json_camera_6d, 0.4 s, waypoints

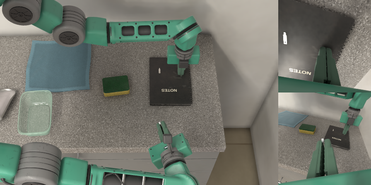R 66 93 1227, -21 -68 71, 88 -44 -17, 4. L 156 -71 1505, 0 56 83, 100 0 0, 0. Camera 1248, -1 -53 -85
{"right": {"position": [0.066, 0.093, 1.227], "rotation": [-0.428, -0.587, -0.688, 0.880, -0.443, -0.170], "gripper": 0.004}, "left": {"position": [0.156, -0.071, 1.505], "rotation": [0.004, -0.831, 0.556, 1.000, 0.004, -0.002], "gripper": 0.000}}

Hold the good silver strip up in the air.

{"right": {"position": [0.065, 0.094, 1.227], "rotation": [-0.427, -0.587, -0.687, 0.880, -0.443, -0.169], "gripper": 0.000}, "left": {"position": [0.149, -0.041, 1.498], "rotation": [0.004, -0.825, 0.565, 1.000, 0.008, 0.005], "gripper": 0.001}}
